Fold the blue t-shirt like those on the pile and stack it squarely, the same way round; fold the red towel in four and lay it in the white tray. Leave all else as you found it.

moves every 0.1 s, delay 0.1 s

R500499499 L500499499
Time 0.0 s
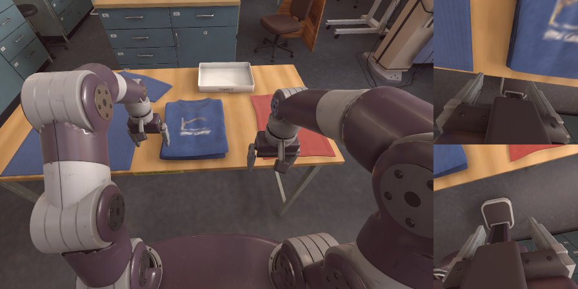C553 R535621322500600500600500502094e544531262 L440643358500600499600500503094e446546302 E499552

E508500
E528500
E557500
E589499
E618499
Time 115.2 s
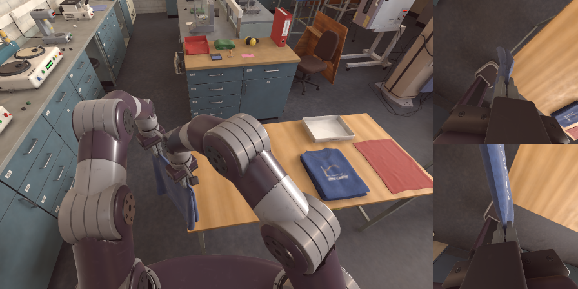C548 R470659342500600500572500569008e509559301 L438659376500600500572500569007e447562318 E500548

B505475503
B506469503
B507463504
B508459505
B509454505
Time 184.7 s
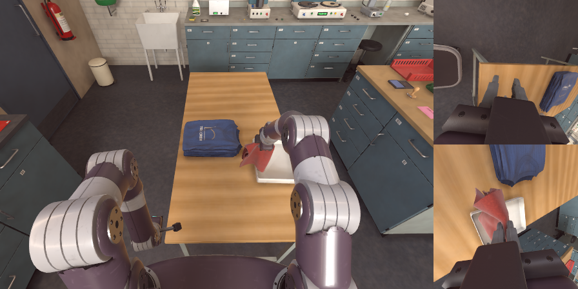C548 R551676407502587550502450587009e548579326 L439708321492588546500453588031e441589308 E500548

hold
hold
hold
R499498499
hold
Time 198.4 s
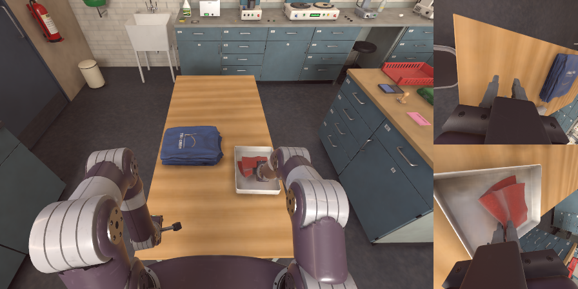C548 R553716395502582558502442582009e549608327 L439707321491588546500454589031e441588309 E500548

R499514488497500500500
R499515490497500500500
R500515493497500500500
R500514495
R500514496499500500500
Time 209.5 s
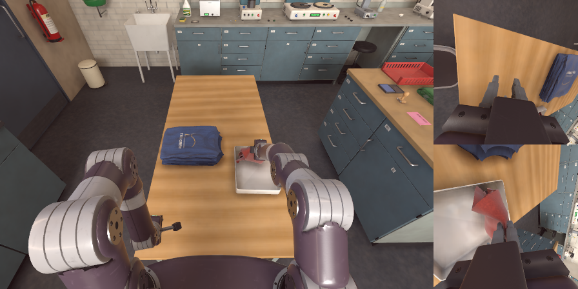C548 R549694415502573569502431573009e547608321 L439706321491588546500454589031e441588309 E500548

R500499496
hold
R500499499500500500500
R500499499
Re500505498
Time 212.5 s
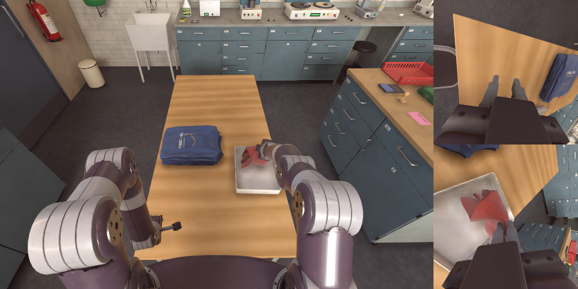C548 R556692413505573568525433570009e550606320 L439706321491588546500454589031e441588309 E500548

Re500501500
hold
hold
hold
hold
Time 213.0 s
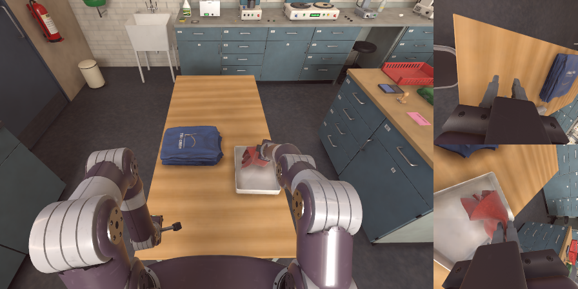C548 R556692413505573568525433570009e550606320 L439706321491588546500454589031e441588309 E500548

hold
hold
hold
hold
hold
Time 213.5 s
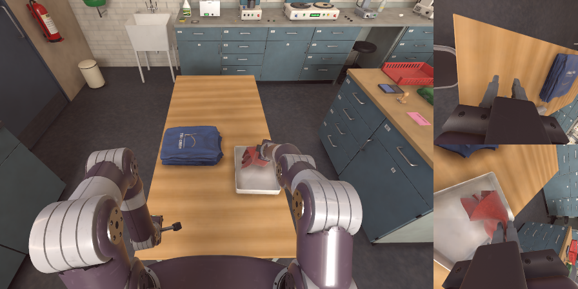C548 R556692413505573568525433570009e550606320 L439706321491588546500454589031e441588309 E500548

hold
hold
hold
hold
R500497500500500500500
R501495501500499499500
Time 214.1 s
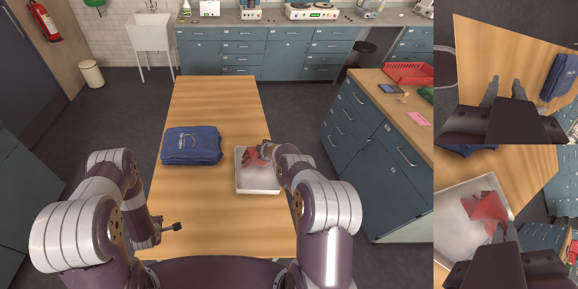C548 R556692413505573568525433570009e550606320 L439706321491588546500454589031e441588309 E500548

R501493502
R502490504500498498500
R503488507500497497500
R503488509500497497500
R503492512500496496500
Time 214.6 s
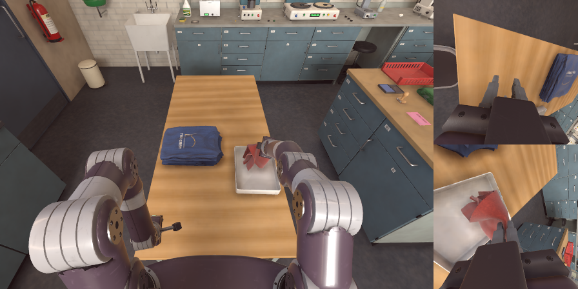C548 R557688416505573568520433571009e550605321 L439706321491588546500454589031e441588309 E500548

R503494515500496496500
R503496517501496496500
R503497517501496496500
R503497518502496496500
R503496519502496496500
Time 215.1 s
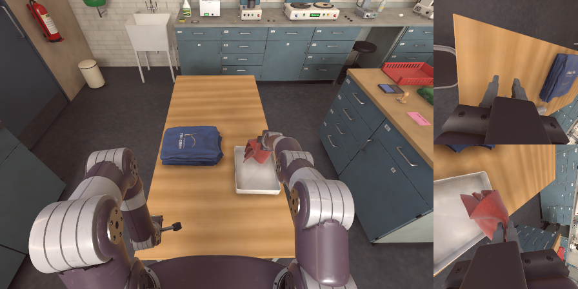C548 R559686425505573568510432572009e551610326 L439706321491588546500454589031e441588308 E500548

R503497518502497496500
R502498517502497497500
R501498514502498498500
R501498511502498498500e501509508
R500498508
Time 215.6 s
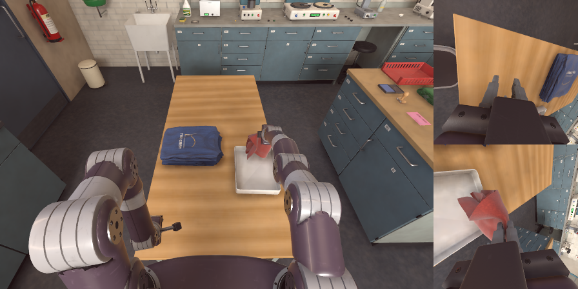C548 R560686434506571570503430571009e551618330 L439706321491588546500454589031e441588308 E500548

R500498504501499499500
hold
hold
R500499499
hold
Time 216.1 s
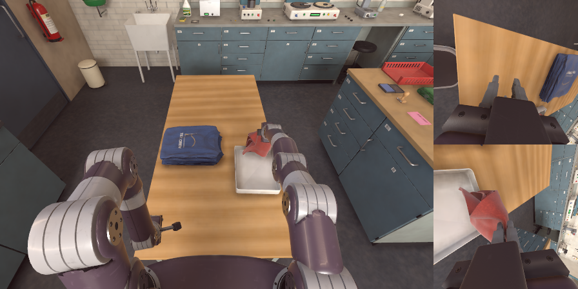C548 R560685437506571571501429571009e551619331 L439706321491588546500454589031e441587308 E500548

hold
hold
R500498498500499499500
hold
hold
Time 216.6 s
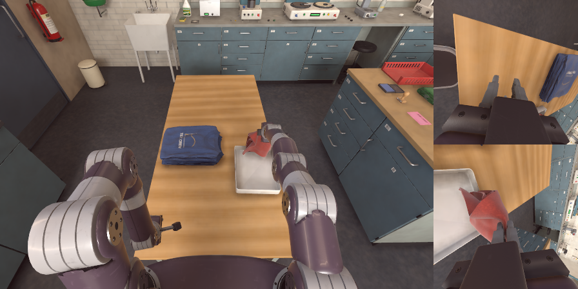C548 R560685437506571571500429571009e551618331 L439706321491588546500454589031e441587308 E500548

hold
hold
hold
hold
hold
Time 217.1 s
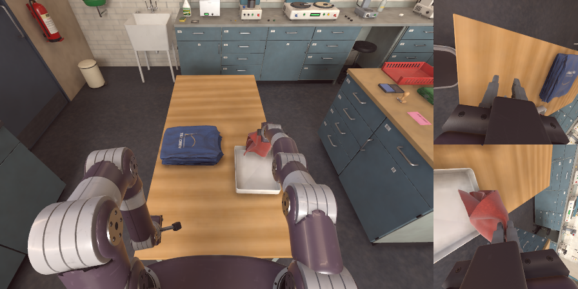C548 R560685437506571570500429571009e551618331 L439706321491588546500454589031e441587308 E500548

hold
hold
hold
hold
hold
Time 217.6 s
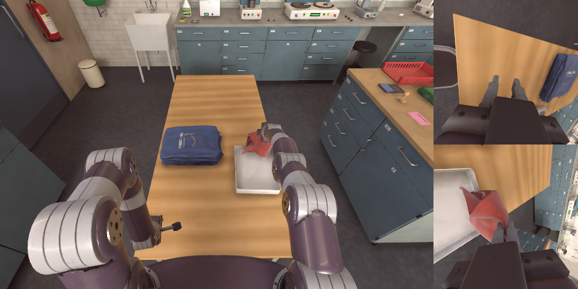C548 R560685437506571570500429571009e551618331 L439706321491588546500454589031e441587308 E500548

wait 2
R500501499
R500503499
R500506498
R500507497
R500508495
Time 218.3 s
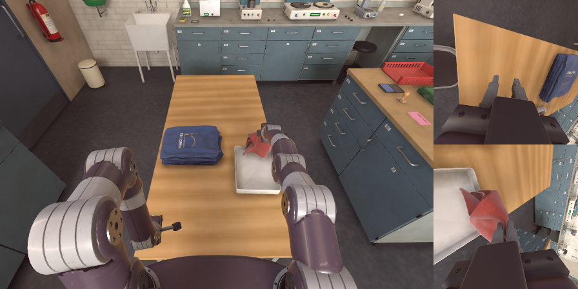C548 R560687436506571570500429571009e551621331 L439706321491588546500454589031e441587308 E500548

R500506494
R500504492
R500503489
R499501486
R499501485499500500500
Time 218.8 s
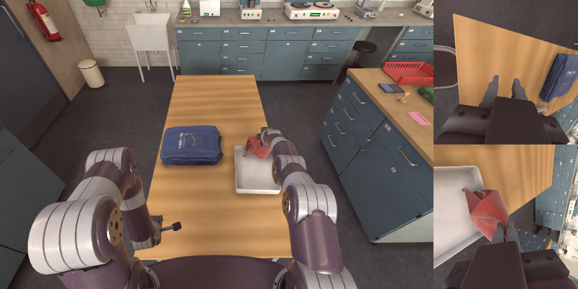C548 R560691433506570571500429571009e551618329 L439706321491588546500454589031e441587308 E500548

R499502486
R499502487
R499502487
R498501487
R497502488499500500500
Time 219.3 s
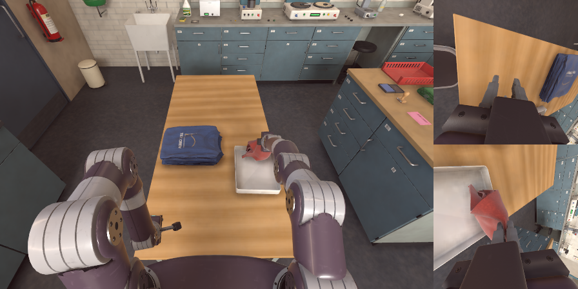C548 R559692426506571570501430571009e551613327 L439706321491588546500454589031e441587308 E500548

R496501489
R495501490499499500500
R494501492
R492502491499499501500
R490500492
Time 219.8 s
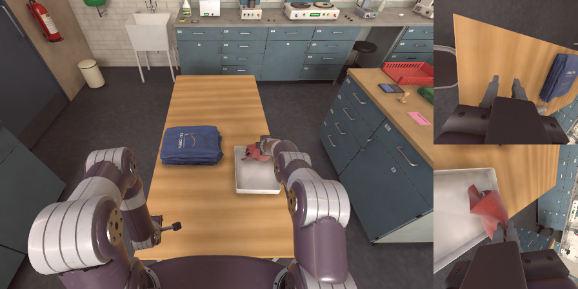C548 R557693421505572569501431572009e550610325 L439706321491588546500454589031e441587308 E500548

R489500493499499501500
R489500495
R491501496499500501500
R494500497500500501500
hold
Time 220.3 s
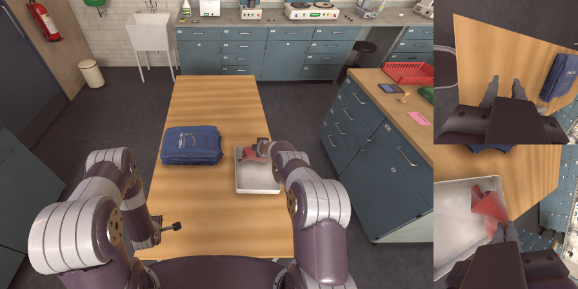C548 R552694419503573568502432573009e548609325 L439706321491588546500454589031e441587308 E500548

hold
R499499499
hold
hold
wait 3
R498498499
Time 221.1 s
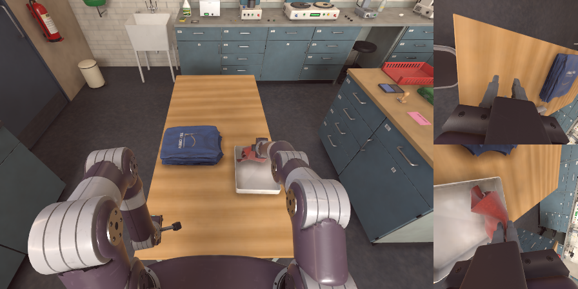C548 R552694419503573568502432573009e548609325 L439706321491588546500454589031e441587308 E500548

R496499499
R494500499500499500500
R492501498500499501500e497498504
R493502497e497498504
R495505495e498500503
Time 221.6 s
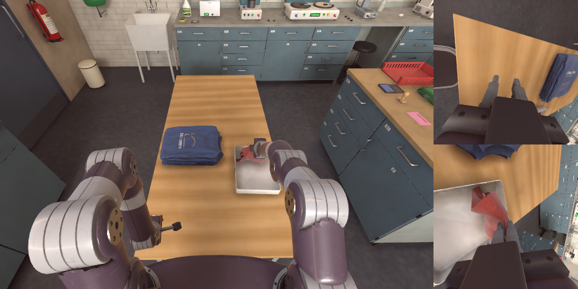C548 R549696419501573568502432573009e547609326 L439707321491588546500454589031e441588309 E500548

R497510493499499501500e499505501
R498513491498500500500e499506501
R499515489497500500500e500507500
R499513488497500500500
R499513487497500500500
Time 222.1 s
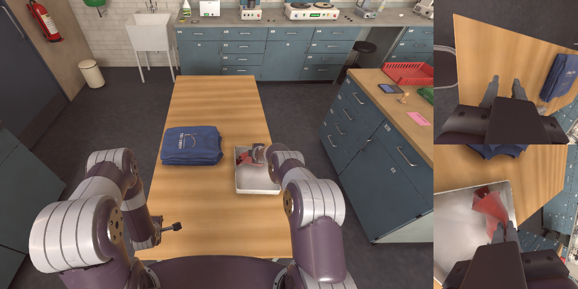C548 R547703414501575566503434575009e546611326 L439706321491588546500454589031e441588308 E500548

R500511486497499500500
R501511485497499500500
R501510486498500500500
R501511486497500500500
R500511485
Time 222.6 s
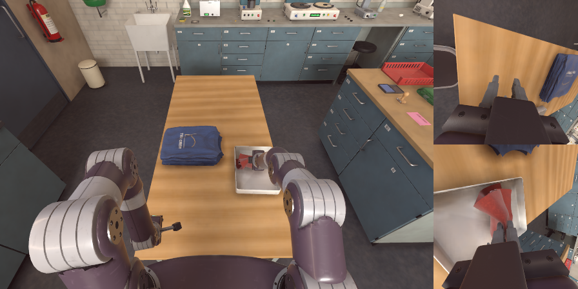C548 R548709408501578562503438578009e546612325 L439706321491588546500454589031e441588309 E500548

R501511485498500500500
R501510486498500500500
R501511486497500500500
R501511486
R501512487498500500500
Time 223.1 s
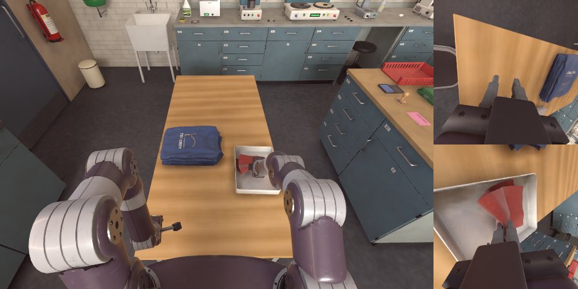C548 R548716400501581559503441581009e547614324 L439706321491588546500454589031e441588309 E500548

R501512487498500500500
R502512487498500499500
R502513487498500499500
R501512489498500500500
R501512489497500500500
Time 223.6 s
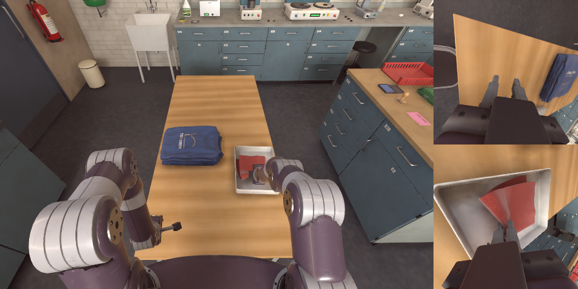C548 R549723395501582557502443582009e547617323 L439706321491588546500454589031e441588309 E500548

R501512490
R501511490498500500500
R501508492498500500500
R501506494498500500500
R500504496
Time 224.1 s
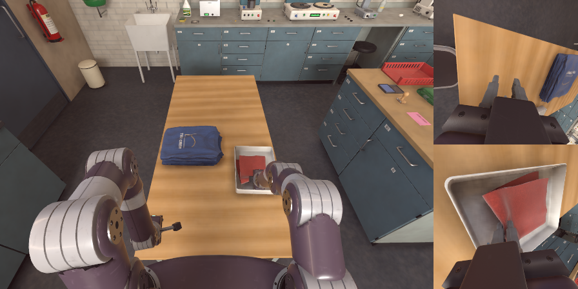C548 R549729391501584554502446584009e547620323 L439706321491588546500454589031e441588309 E500548

R500502497499500500500
hold
hold
R500499499
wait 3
R500498499500500500511
R500497500500500500523
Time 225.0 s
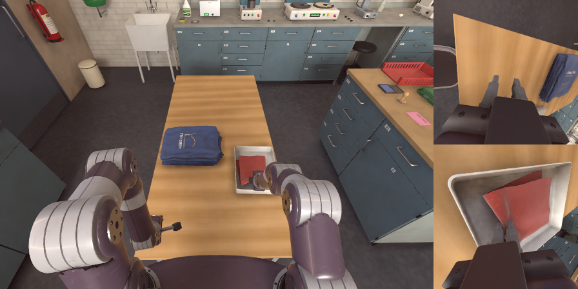C548 R549729390501585553502447585009e547621323 L439706321491588546500454589031e441588309 E500548

R500496500
R500496500
R500495498
R500494496
R500492494
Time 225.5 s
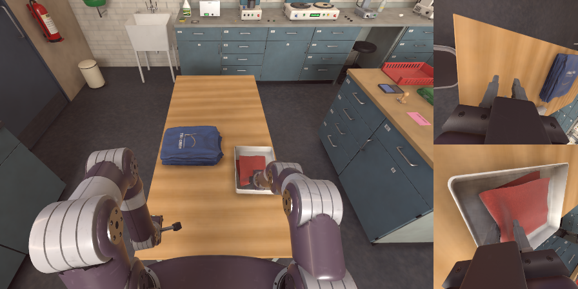C548 R549727390501585553502447585032e547620323 L439706321491588546500454589031e441588309 E500548

R500490492
R500489492
R500490493
R500487492
R500483489
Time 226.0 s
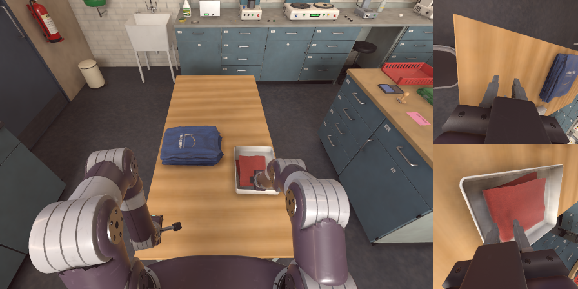C548 R549722386501585553502447585032e547612321 L439706321491588546500454589031e441588309 E500548

R500479484
R499478480500500500507
R499478478
R498479477500500500506
R498481475
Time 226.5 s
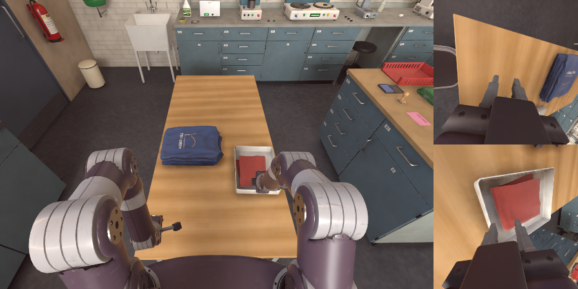C548 R549711376501584553502446584046e547598317 L439706321491588546500454589031e441588309 E500548

R498482474500500501507
R498486473
R498489472499500500506
R498492472
R498493472500500500505
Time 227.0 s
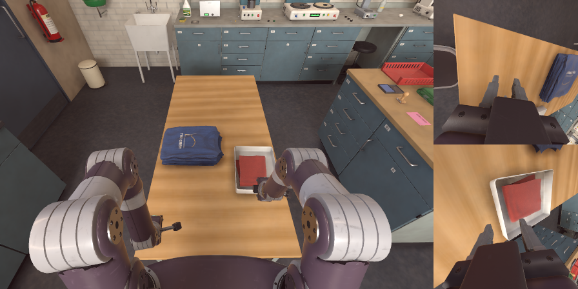C548 R547704362501585553503447585059e546589310 L439706321491588546500454589031e441588309 E500548

R498494470
R499494470
R499496469
R499497469
R498498471
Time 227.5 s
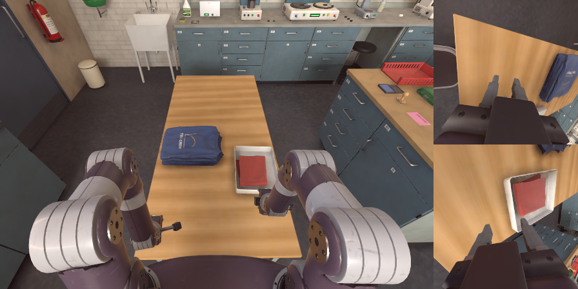C548 R547701347501584554503446584064e546584305 L439706321491588546500454589031e441588309 E500548

R499498475
R499499482500500501500
R500499488
R500500494
hold
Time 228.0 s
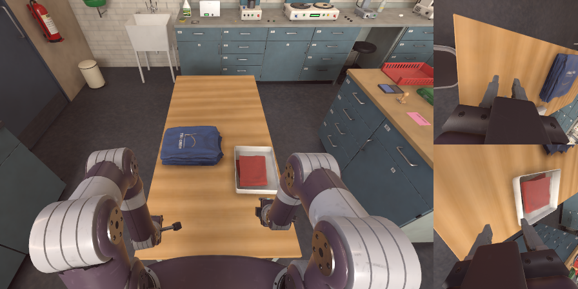C548 R546701339500584554503446584064e546583302 L439706321491588546500454589031e441588309 E500548

hold
R500499499
hold
hold
hold
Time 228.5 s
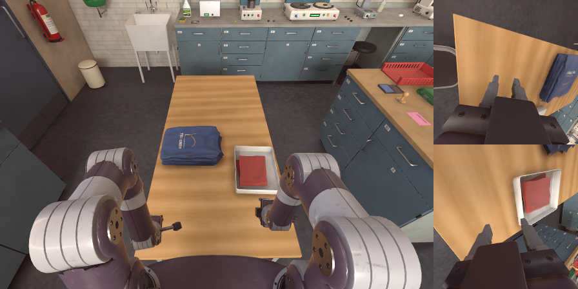C548 R546701338500585553503447584064e546583302 L439706321491588546500454589031e441588309 E500548

hold
hold
hold
hold
hold
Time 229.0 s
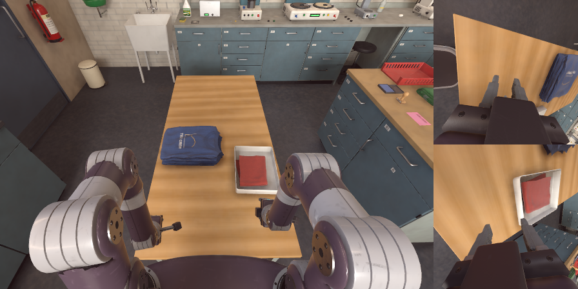C548 R546701338500585553503447584064e546583302 L439706321491588546500454589031e441588309 E500548

done
